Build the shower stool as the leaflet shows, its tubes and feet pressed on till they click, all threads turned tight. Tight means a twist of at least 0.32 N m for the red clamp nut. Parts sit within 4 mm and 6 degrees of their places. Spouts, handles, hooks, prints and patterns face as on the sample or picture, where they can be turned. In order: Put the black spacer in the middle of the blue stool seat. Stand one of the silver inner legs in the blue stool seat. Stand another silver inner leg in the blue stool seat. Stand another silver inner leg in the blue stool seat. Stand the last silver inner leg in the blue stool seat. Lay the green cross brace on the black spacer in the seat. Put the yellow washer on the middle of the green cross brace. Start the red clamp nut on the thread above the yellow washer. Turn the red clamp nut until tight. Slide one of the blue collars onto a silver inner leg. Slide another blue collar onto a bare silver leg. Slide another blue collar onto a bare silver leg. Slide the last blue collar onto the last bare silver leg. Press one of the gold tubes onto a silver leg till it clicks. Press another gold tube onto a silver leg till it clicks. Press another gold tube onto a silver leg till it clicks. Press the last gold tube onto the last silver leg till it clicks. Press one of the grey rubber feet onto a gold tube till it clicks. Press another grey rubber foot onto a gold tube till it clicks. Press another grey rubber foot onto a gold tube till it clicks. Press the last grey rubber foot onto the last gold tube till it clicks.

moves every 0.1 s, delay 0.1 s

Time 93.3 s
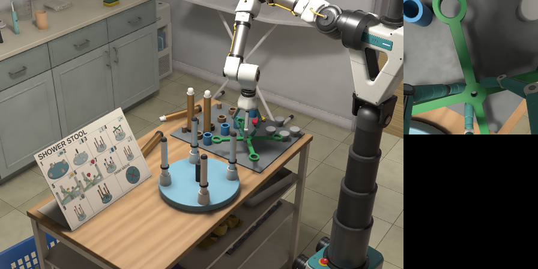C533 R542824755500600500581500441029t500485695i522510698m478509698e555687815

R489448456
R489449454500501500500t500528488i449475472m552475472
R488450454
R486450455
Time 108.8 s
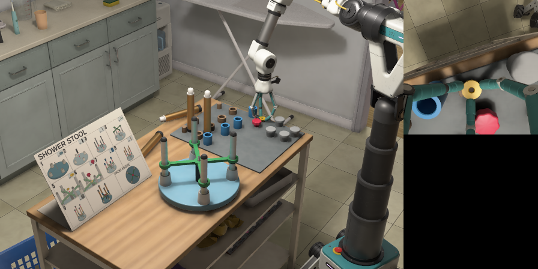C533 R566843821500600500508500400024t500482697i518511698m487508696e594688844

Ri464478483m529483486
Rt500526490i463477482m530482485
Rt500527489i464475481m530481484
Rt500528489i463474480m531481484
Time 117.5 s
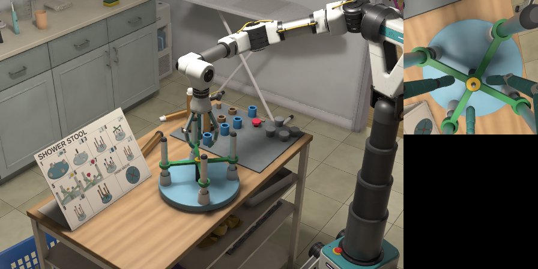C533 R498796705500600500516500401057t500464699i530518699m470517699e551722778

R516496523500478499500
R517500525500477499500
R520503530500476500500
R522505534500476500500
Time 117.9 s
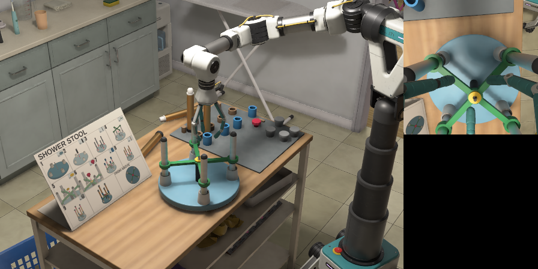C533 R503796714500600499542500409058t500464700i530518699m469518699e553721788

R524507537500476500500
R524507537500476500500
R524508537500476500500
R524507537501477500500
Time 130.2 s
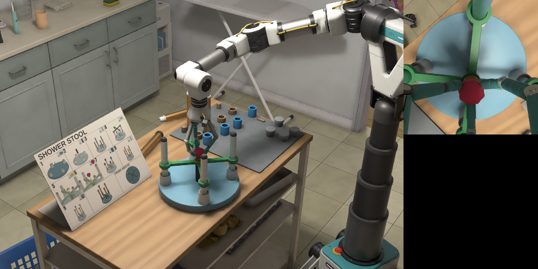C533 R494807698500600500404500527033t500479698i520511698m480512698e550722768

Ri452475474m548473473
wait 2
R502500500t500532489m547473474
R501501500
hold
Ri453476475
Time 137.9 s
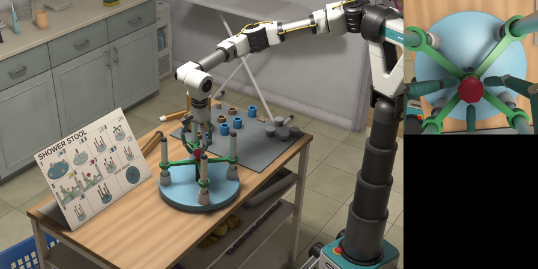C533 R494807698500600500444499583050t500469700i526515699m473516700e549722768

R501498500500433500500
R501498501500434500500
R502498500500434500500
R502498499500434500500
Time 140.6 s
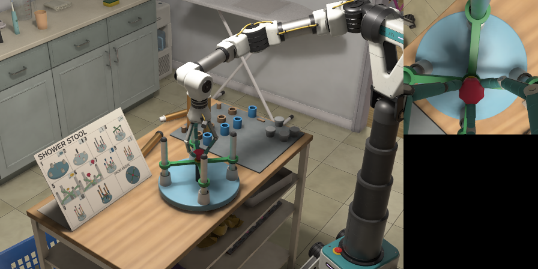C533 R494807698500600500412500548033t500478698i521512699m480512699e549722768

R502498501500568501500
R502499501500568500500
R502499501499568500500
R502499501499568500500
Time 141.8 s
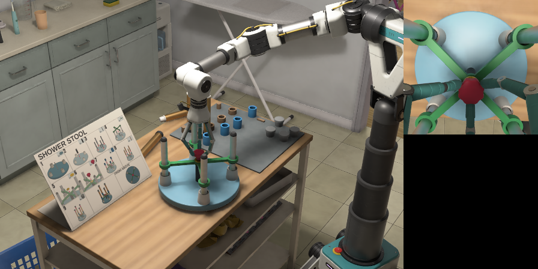C533 R494807698500600500597500524033t500478698i520512699m479511699e550725768

R503499500500568500500
R503499500500568500500
R503498499500568500500
R503498499500568500500t500528490i464481484m537478482
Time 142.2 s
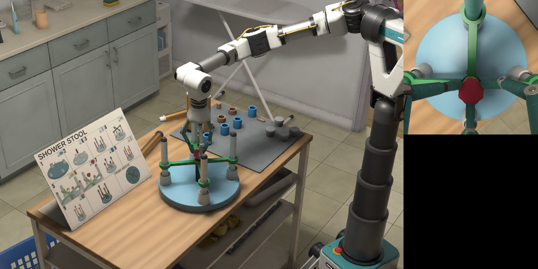C533 R494807699500600500585500447033t500478698i520512698m479511699e551727768

R503498499500568500500
R503498499500568501500
R503498499500568501500e503509497
R502498499500568500500
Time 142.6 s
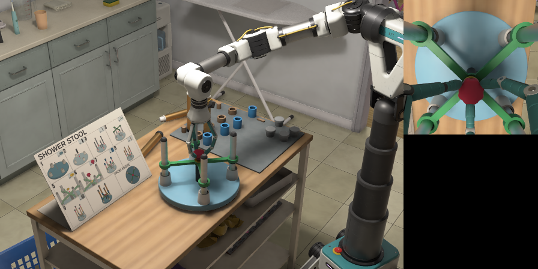C533 R494807699499600500521500402033t500478698i520512698m479511699e552729768

R502499499500564500500
R502498499500545500500t500527490i465481484m537479482
R502498499500524500500
hold
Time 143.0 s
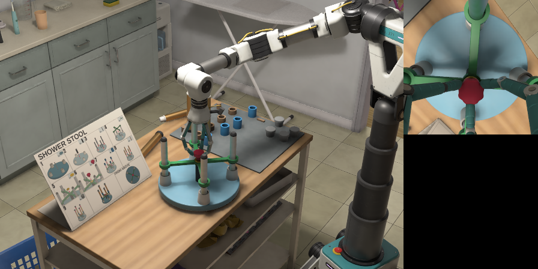C533 R494808699500600500463500407033t500478698i520512698m479511699e552731767

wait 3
Rt500514496i481490494m520489493
Rt500501500i500500501m500500501
Rt500499500i501500500m499500500
Rt500499500i501501500m499501500
Rt500499499i501501499m499501499
Rt500498500i502501500m499501500
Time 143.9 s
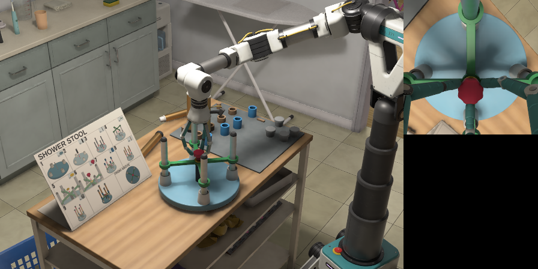C533 R494807698500600500462500407039t500475699i522513699m476513699e552731767

Rt500495500i504503500m496503500
Rt500495501i504502501
Rt500496501
Ri502501500
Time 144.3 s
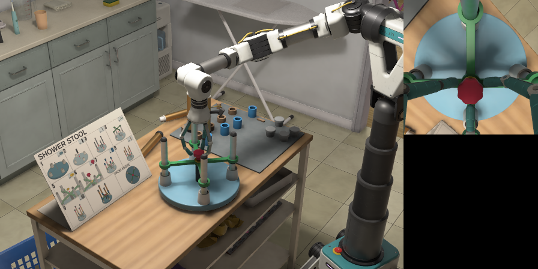C533 R494807698500600500462500407049t500469699i526515699m473515699e552731767

R502499500500489501500
R502499500500467500500
R502499500500448500500
R501498500500437500500
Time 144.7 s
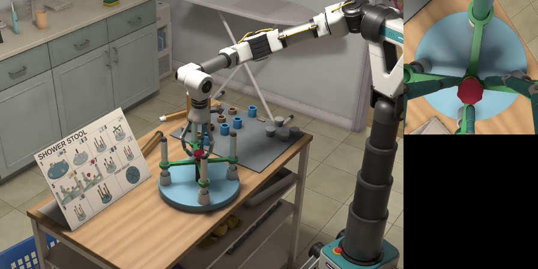C533 R494808698500600500501500400050t500469700i527516699m472515699e552730767

R501498500500434500500
R501498500500432500500
R502498500500432500500
R502499500501432501500
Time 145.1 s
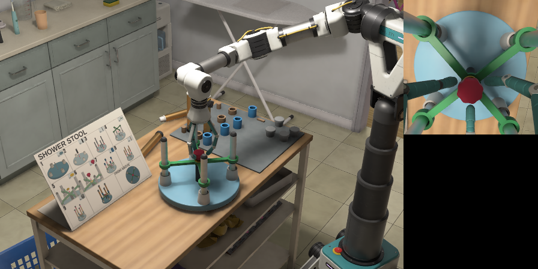C533 R494808698500600500572500431050t500469700i527516699m472515699e551728767

R502499500501432501500
R502498500500432500500
R501498500500432500500
R501498500500432500500
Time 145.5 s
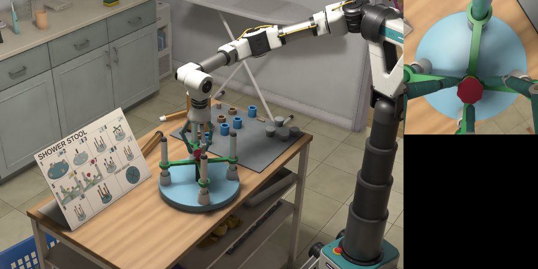C533 R494807699500600500600500494050t500469700i527516699m472515699e551726768

R502499500500432500500
R502499500501432500500
R502498499501433500500
R502498499500432500500
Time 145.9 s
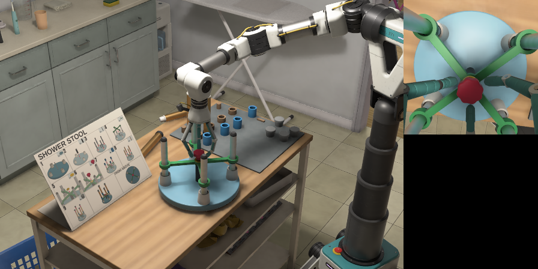C533 R494808699500600501574500567050t500469700i527516699m472515699e550725768

R502498499500432500500
R502499500500432500500
R502498500500432500500
R501498500500432500500
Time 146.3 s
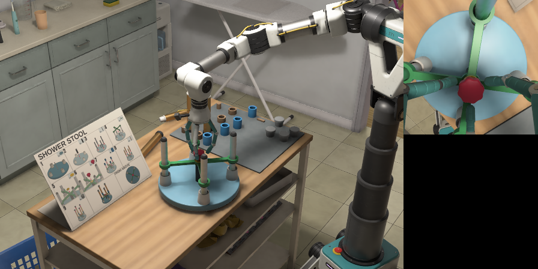C533 R494808698500600500503500600050t500469700i527516699m472515699e550723768

R501498500500432500500
R501498500500433500500
R502498500500433500500
R502499500501432500500
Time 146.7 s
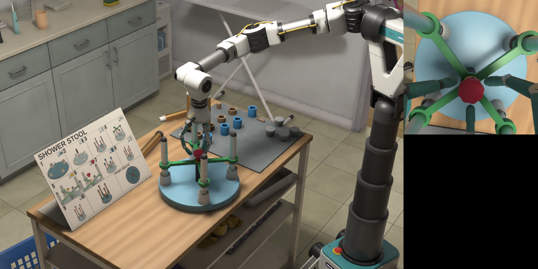C533 R494807698500600500424500565050t500469700i527516699m472515699e550722768

R502499500501432500500
R502498500500432500500
R502498500500432500500
R502498500500432500500
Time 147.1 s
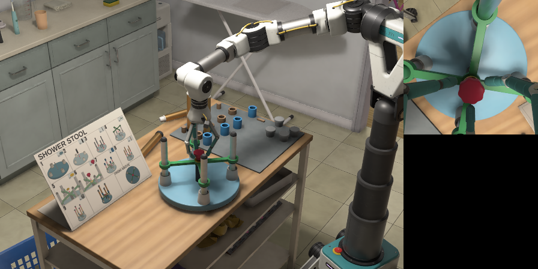C533 R494808698500600500400500500050t500469700i527516699m472515699e549721768

R501498500500444500500
R501499500500465500500
hold
hold
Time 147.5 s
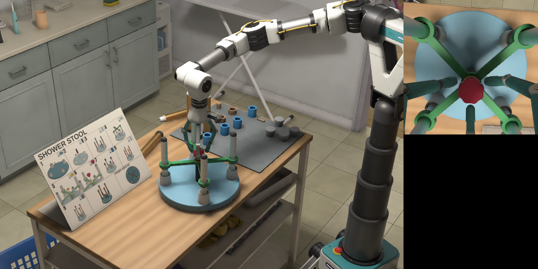C533 R494808699500600500412500452050t500469700i527516699m472515699e549720768

hold
hold
R502498499t500503500i498499500m503499500
Rt500505500i493496500m504498500
Rt500505500i496498500m504498500
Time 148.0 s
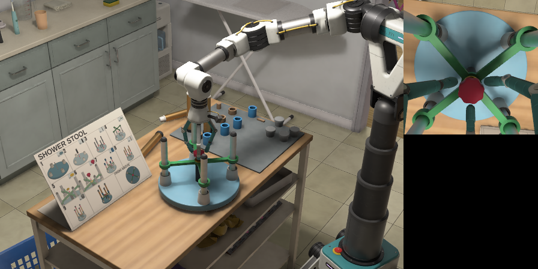C533 R494807698500600500412500452044t500472699i525514699m475514699e549720768

Rt500505500i496498500m504498500
Rt500504500i497498500m504498500
Rt500501500i499499500m501499500
Rt500516495i481489493m520489493
R502499500t500530488i464479483m537479483
R502499500500504500500t500534486i458476479m542476479
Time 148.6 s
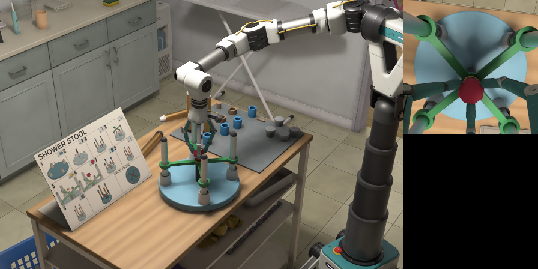C533 R494808698500600500412500452033t500478698i520512698m480513699e549720768

R502498500500522500500t500531488i461477481m539476481
R501498499500544500500i461476481
R501498499500559500500
R501498500500566500500
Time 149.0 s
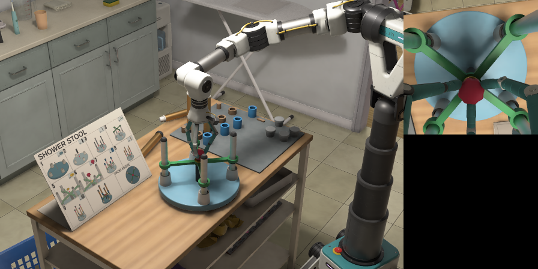C533 R494808698500600500401500490033t500478698i520512698m480513699e549721768

R502498500500567500500
R502498500500568500500
R502498500500568500500
R502498500500568500500
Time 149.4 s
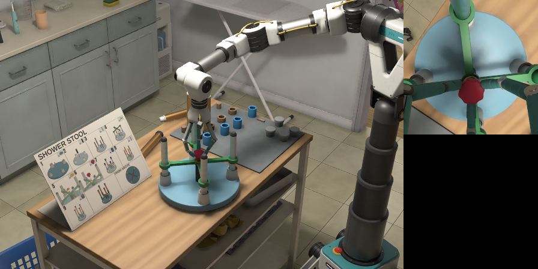C533 R494808698500600500423500564033t500478698i520512698m480513699e549722768

R502498501500568500500
R502498501500568501500t500529489i461477482m537476482e502508499
R502498501500568501500
R502498500500568500500t500530489
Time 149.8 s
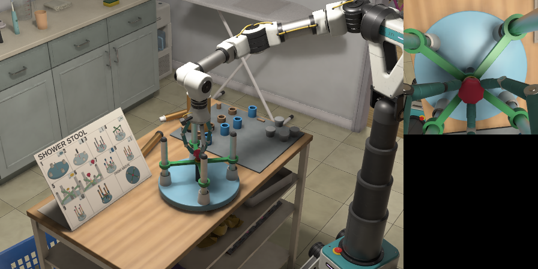C533 R494808698499600500492500600033t500478698i520512698m480512699e550723768

R502498500499568500500t500531488i460478481m537476481
R502499500499568500500
R503498500500568501500
R503498500500568500500t500532488i460477480m539475480
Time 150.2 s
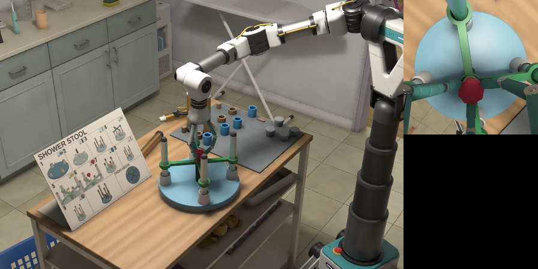C533 R494808698500600500574500568033t500478698i520512698m480512699e550725768

R503498500500568500500
R503498500500568500500
R503498500500568500500
R503498500500568501500
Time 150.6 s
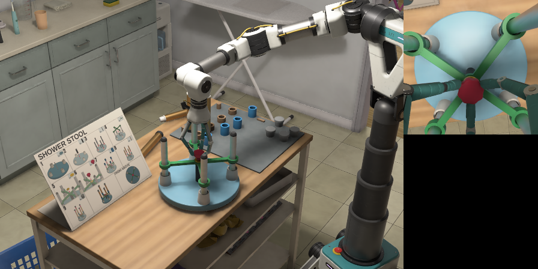C533 R494808699500600500600500494033t500478698i519512698m480512699e551726768

R503498500500568501500
R503498500500568501500
R502498499500568500500
R502498499500568500500
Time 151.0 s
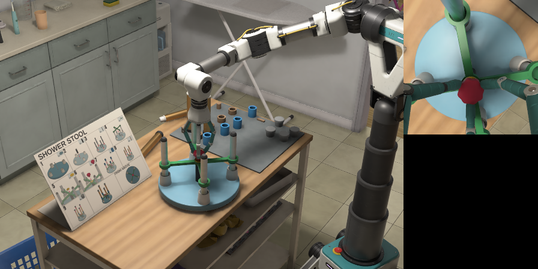C533 R494808699499600500573501431033t500478698i519512698m480512699e551728768

R502498499500569500500
R502498500500568500500
R502498500500568501500
R502498500500564501500i461476480
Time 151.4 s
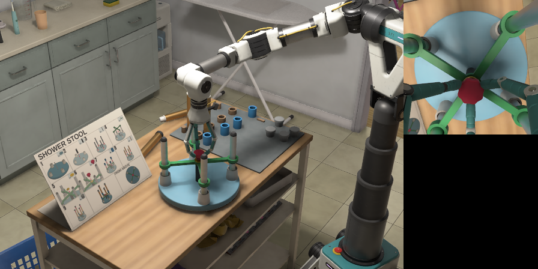C533 R494808699500600500501500400033t500478698i519512698m480512699e552729767

R502498500500546501500
R502498500500525500500
hold
hold
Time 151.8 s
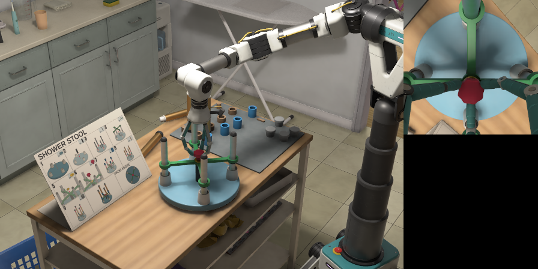C533 R494808698500600500461500408033t500478698i520512698m480512699e552730767

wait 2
Rt500516495i479487492m521487492
Rt500499500i500500501m500500501
Ri501500500m499500500
Rt500499500i501501500m499501500
Rt500499499i501501499m499501499
Rt500498500i502501500m499501500
Rt500495501i504502500m496502500
Rt500495501
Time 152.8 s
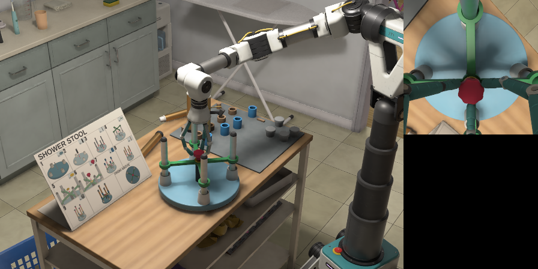C533 R494808699500600500461500408043t500473698i524515699m476514699e552730767

Rt500496501i503501501
hold
R502499499500488500500
R502499499500467500500i501500500m499500500
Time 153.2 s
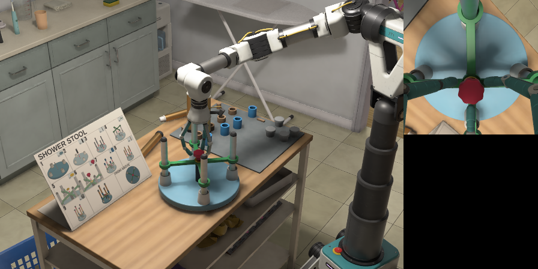C533 R494808699500600500464500407049t500469699i527516700m473516699e552730767

R502498499500447500500
R501498500500437500500
R501498500500433500500
R501498500500432500500
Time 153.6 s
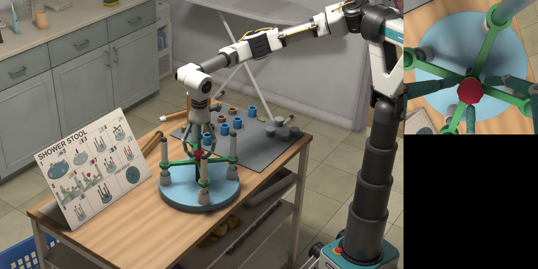C533 R494808698500600500520500402050t500469699i527516699m473516699e551728767

R502499500500432500500
R502498500500432500500
R502498500500432500500
R501498500500432501500
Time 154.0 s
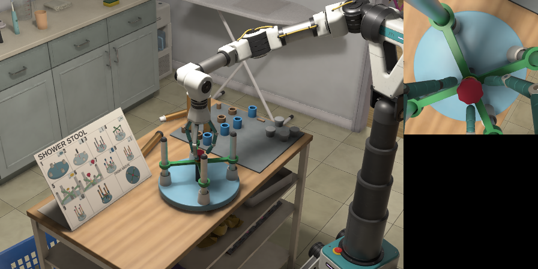C533 R494808699500600500589500455050t500469699i527516699m473516699e551727768

R502499499500432501500
R502499499500432500500
R502499500501432500500
R502498500501432500500
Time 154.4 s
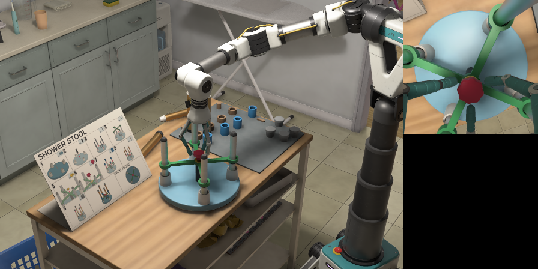C533 R494808699500600500595500533050t500469699i527516699m473516699e550725768

R502498500500432500500
R502498500500432500500
R501498500500432500500
R502499499500432500500
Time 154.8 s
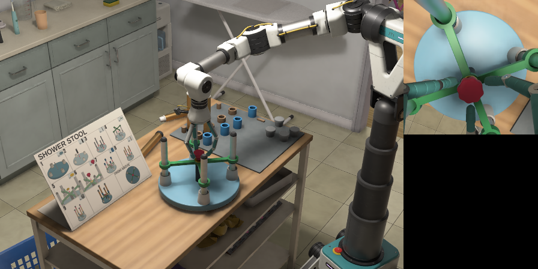C533 R494808699500600500551500586050t500469699i527516699m473516699e550724768

R501498499500432500500
R502498500500432500500
R501498500500432500500
R502498500500432500500
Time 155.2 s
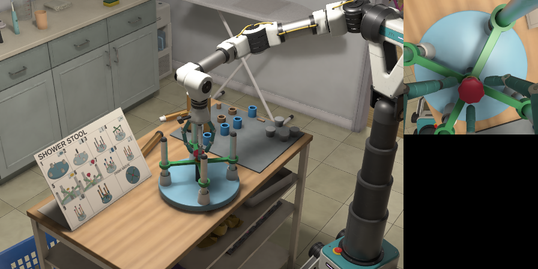C533 R494808698500600500464500593050t500469699i527516699m473516699e550722768

R502499500500432500500
R502499500500432500500
R502498500500432500500
R502498500501432500500
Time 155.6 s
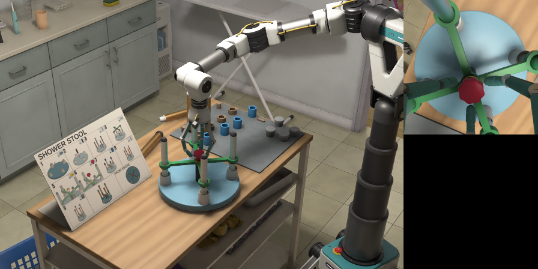C533 R494808698500600500408500539050t500469699i527516699m473516699e549721768

R501498500501432500500
R501498499500432500500
R502499500500444500500
R502499500500465500500
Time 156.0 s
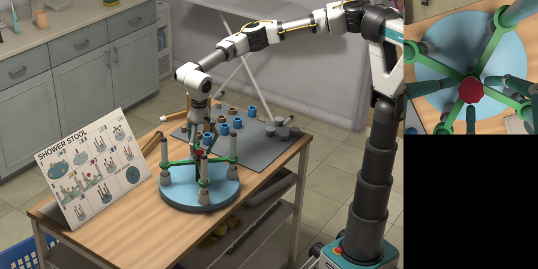C533 R494808698500600500404500471050t500469699i527516699m473516699e549720768

hold
hold
hold
hold
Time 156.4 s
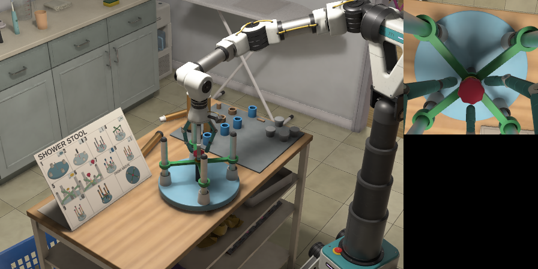C533 R494808698500600500413500451050t500469699i527516699m473516699e549720768

Rt500503500i498499500m502499500
Rt500505500i496498500m507496500
Rt500505500i496498500m504498500
Rt500505500i496498500m504498500
Rt500504500i496498500m504498500
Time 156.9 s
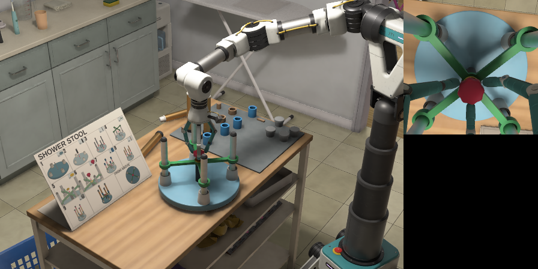C533 R494808698500600500413500452040t500474699i524514699m477513699e549720768

Rt500501500i499499500m501499500
Rt500513495i483490494m517490494
Rt500526490i468481486m532481486
R502498500500503500500t500530488i463478482m538478482
R502498500500522500500t500523493i471483488m530483488
R502498499500543500500t500523492i470482487m531482487
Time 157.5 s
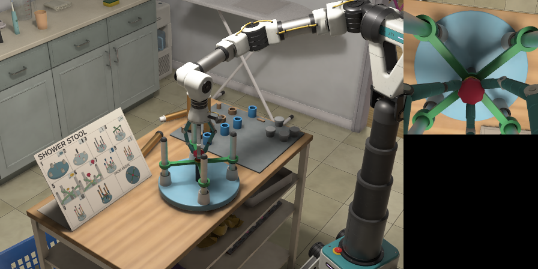C533 R494808699500600500409500458033t500478698i521512699m480512699e549720768

R501498499500559501500i469482487
R501498499500566501500
R501498500500568501500
R501498500499568500500t500526491i466481485m534481485
